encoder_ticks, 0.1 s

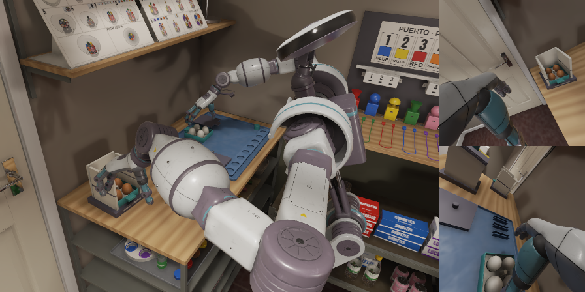R joints 123 85 -117 104 113 -37 -53, 634 -481 123, 16 -4 -99, 59 81 6, 119, tips 21 -25 146, 30 141 147, 6 142 148. L joints 82 94 -52 133 70 -65 45, 547 418 304, 1 0 -100, -100 -1 -1, 119, tips 22 14 152, 30 -130 154, 6 -130 154. Torso joints 472. Base. Camera 93 1073 931, 23 -83 -51, -95 -29 5
3447,3012,719,3230,3332,1628,1440,119,21,-25,146,30,141,147,6,142,148,2982,3123,1453,3563,2845,1313,2562,119,22,14,152,30,-130,154,6,-130,154,472,0,0,2048

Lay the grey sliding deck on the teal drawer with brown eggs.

3413,3000,746,3137,3463,1560,1226,119,22,-24,145,31,141,147,6,142,148,2982,3122,1453,3563,2845,1312,2562,119,22,14,152,30,-130,154,6,-130,154,472,0,0,2048
